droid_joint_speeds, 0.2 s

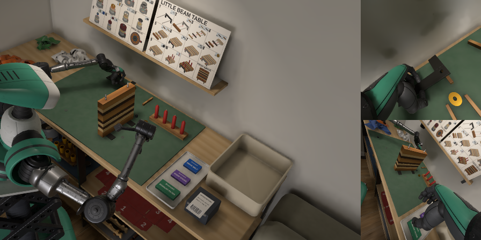R joints 79 55 -29 102 99 -100 -18, 505 -234 1110, -1 -1 -100, 46 89 -1, 52, tips 15 13 124, 21 80 126, 4 80 126, -13 81 121, -27 83 109. L joints 67 60 -50 69 55 -59 35, 675 493 865, 4 -7 -100, -89 -45 0, 12, tips 17 -28 107, 18 -64 108, 6 -45 63, -10 -43 56, -22 -42 51. Torso joints 210. Base. Camera 45 -1182 2232, 41 62 -67, 89 -44 14

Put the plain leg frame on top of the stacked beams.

[0.00, 0.01, 0.00, 0.01, 0.00, 0.00, 0.00, 0.45, 0.000, 0.000, 0.000, 0.000, 0.000, 0.000, 0.000, 0.000, 0.000, 0.000, 0.000, 0.000, 0.000, 0.000, 0.000, 0.02, 0.19, 0.05, 0.40, 0.00, -0.26, 0.19, 1.00, 0.000, 0.000, 0.000, 0.000, 0.000, 0.000, 0.000, 0.000, 0.000, 0.000, 0.000, 0.000, 0.000, 0.000, 0.000, 0.000, 0.000, 0.000, 0.00]
